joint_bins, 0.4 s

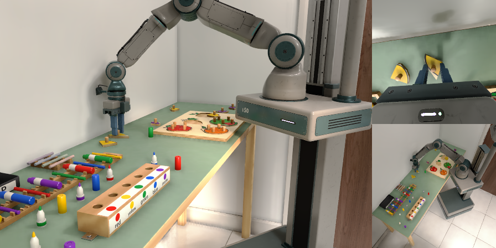R joints 51 61 22 82 -28 43 37, 536 -361 25, 0 0 -100, -82 -58 0, 30. Torso joints 535. Base. Camera 982 878 369, -50 -83 -24, -86 51 1

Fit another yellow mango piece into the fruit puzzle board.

128 128 128 128 128 128 128 0 128 128 128 128
